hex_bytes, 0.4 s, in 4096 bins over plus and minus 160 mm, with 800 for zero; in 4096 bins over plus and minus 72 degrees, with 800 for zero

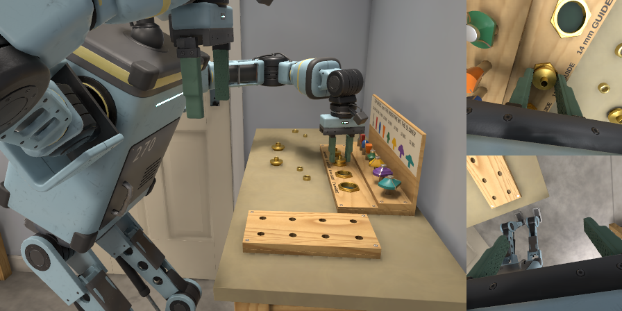R -35 94 501, 1 100 -1, -25 -1 -97, 110. L 287 358 963, 0 100 0, -100 0 -3, 32. Base. Camera 396, -1 33 94, 100 4 0

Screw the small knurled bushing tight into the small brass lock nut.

8008008008008008000007FF800804801800D28FFE800800800
